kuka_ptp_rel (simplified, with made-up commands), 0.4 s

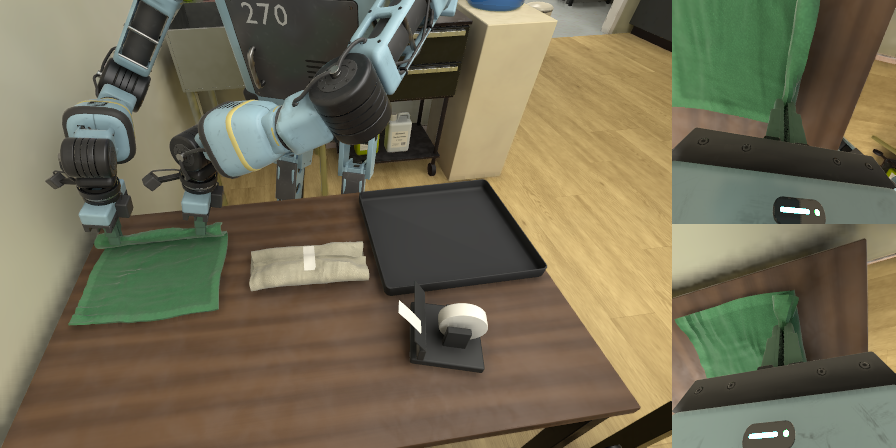R joints 34 33 -35 97 26 -98 -82, 431 -310 58, 7 -20 -98, -92 -39 1, 4. L joints 81 -7 -111 78 62 -57 29, 355 -147 60, 9 -21 -97, -92 -39 0, 4. Torso joints 490. Base. Camera 802 310 623, -68 -22 -70, -29 96 -2

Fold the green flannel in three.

R: PTP_REL {A1 5.84, A2 -5.95, A3 -2.81, A4 -12.71, A5 -2.00, A6 4.57, A7 -2.29}
R: GRIP(1.5)
L: PTP_REL {A1 -2.10, A2 0.98, A3 0.70, A4 -8.45, A5 3.01, A6 3.55, A7 -9.60}
L: GRIP(2.4)
